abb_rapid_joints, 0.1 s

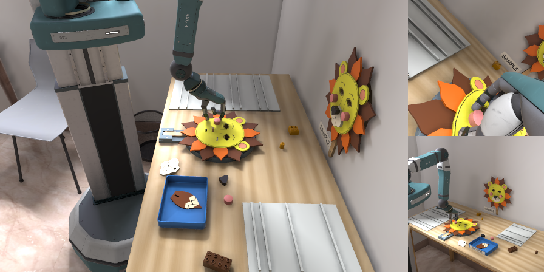R joints -72 72 117 -46 0, 176 415 52, 0 0 -100, 31 95 0, 19, tips 16 24 125, 15 71 126, 7 43 74. Torso joints 824. Base. Camera 1037 86 695, -74 25 -62, 32 95 0
MoveAbsJ [-72.2,72.1,116.9,-46.1,0.3], vmax, fine, tool0;
g_MoveTo 18.6;
Set_thumb [15.5,23.6,124.6];
Set_index [15.2,71.2,125.8];
Set_middle [6.6,43.4,74.2];
Set_torso [823.9];
Set_base [0.0,0.0,0.0];

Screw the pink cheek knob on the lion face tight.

MoveAbsJ [-68.6,72.1,116.2,-45.2,0.1], vmax, fine, tool0;
g_MoveTo 17.9;
Set_thumb [15.1,23.7,124.6];
Set_index [15.1,69.9,125.7];
Set_middle [6.6,43.4,73.9];
